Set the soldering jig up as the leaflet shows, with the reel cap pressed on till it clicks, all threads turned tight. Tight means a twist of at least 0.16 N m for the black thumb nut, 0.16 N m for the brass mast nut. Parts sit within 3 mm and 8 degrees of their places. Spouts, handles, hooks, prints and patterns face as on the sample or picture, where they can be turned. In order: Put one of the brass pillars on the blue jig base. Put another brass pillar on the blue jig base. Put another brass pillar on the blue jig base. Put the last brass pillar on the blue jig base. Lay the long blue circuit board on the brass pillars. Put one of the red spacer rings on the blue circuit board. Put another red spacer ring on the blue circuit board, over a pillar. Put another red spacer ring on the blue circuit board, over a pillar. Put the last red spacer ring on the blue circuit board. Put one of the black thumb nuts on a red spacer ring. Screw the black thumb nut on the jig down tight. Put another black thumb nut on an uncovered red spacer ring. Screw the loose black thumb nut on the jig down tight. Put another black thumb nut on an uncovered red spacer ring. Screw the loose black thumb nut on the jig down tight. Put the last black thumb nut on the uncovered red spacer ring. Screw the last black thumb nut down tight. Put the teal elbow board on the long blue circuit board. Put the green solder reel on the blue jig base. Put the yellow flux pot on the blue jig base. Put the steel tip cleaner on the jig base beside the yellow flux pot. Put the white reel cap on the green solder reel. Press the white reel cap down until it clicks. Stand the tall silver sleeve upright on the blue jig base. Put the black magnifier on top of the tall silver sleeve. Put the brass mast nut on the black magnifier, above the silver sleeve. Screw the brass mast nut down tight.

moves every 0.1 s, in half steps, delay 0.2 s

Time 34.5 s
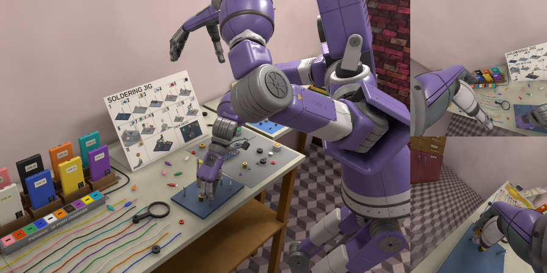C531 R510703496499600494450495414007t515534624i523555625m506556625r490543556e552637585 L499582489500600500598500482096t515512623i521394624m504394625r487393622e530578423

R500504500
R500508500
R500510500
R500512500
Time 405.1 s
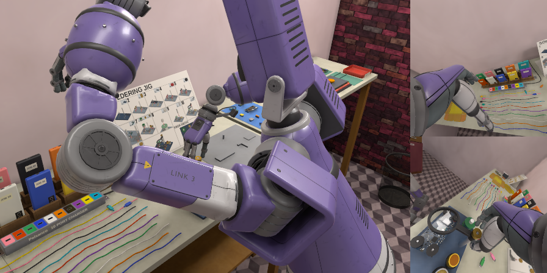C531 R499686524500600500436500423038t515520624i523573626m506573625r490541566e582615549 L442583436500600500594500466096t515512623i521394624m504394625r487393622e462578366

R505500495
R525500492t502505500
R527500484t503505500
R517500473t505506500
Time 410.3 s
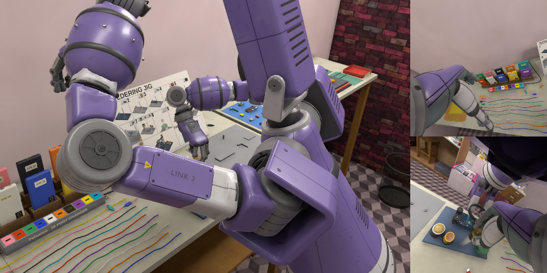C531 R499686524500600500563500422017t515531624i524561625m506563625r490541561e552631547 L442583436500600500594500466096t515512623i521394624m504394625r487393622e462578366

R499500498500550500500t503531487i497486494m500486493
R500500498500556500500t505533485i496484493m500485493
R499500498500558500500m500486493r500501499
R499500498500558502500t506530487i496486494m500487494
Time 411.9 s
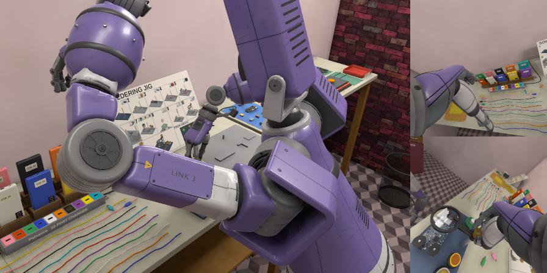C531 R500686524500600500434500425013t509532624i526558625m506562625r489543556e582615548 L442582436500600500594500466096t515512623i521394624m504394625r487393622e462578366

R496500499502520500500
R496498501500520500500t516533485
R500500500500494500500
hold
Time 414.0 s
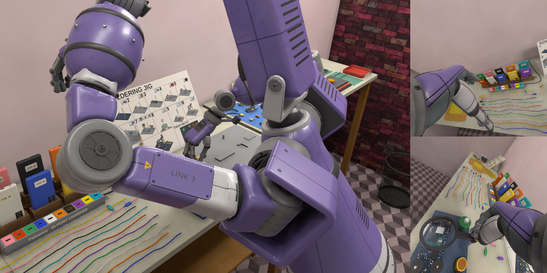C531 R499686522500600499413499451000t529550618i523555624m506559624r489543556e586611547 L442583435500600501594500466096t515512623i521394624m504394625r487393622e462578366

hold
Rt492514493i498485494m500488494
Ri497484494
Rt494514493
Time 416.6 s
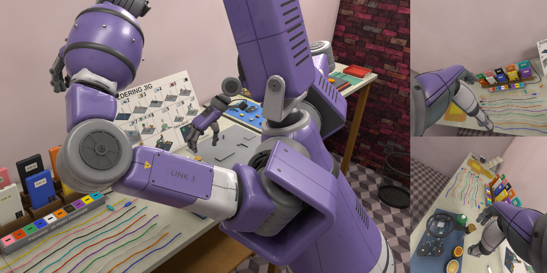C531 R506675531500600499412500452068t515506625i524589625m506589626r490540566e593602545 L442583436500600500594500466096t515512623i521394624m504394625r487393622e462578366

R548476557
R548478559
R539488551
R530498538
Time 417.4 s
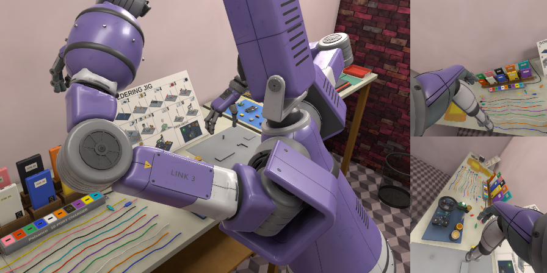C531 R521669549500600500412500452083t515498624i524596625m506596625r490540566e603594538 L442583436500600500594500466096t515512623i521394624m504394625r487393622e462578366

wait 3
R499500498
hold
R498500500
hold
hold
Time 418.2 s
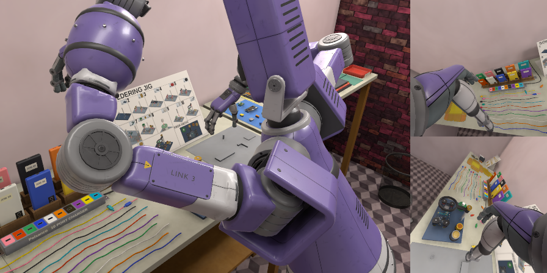C531 R521669549500600501412501452083t515498624i524596625m506596625r490540566e603594538 L442583436500600500594500466096t515512623i521394624m504394625r487393622e462578366

hold
hold
hold
hold
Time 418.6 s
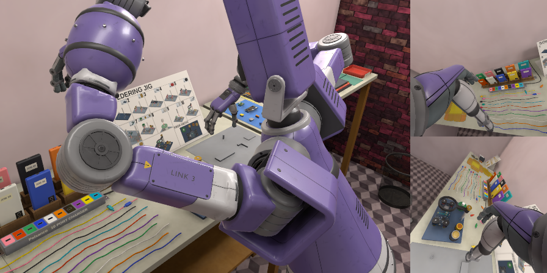C531 R520669549500600501412501452083t515498624i524596625m506596625r490540566e603594538 L442583436500600500594500466096t515512623i521394624m504394625r487393622e462578366

hold
hold
hold
hold
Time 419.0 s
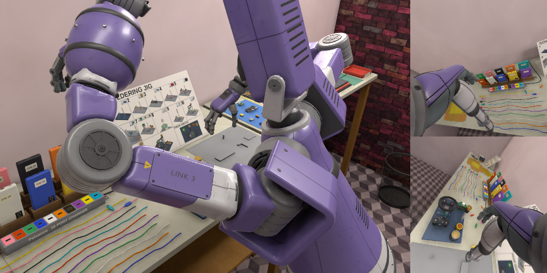C531 R520669549500600501412501452083t515498624i524596625m506596625r490540566e603594538 L442583436500600500594500466096t515512623i521394624m504394625r487393622e462578366

done
